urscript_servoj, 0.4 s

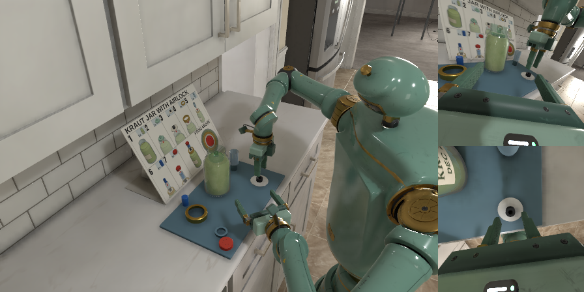R joints 105 66 -103 136 -123 101 -111, 343 -257 982, 0 0 -100, -50 -87 0, 44. L joints 69 38 -101 124 114 27 109, 381 -64 1012, 34 -94 0, -94 -34 0, 110. Torso joints 329. Base. Camera 493 724 1730, 0 -84 -55, -100 1 -2
servoj([1.8296, 1.1524, -1.7903, 2.3800, -2.1545, 1.7666, -1.9411]) # right
rq_move(154) # right
servoj([1.1974, 0.6680, -1.7673, 2.1687, 1.9855, 0.4748, 1.8977]) # left
rq_move(0) # left
set_torso([0.329])
set_base([0.000, 0.000, 0.0000])

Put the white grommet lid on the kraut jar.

servoj([1.7916, 1.1450, -1.8063, 2.3674, -2.1848, 1.7318, -1.9265]) # right
servoj([1.1967, 0.6675, -1.7665, 2.1675, 1.9847, 0.4740, 1.8991]) # left
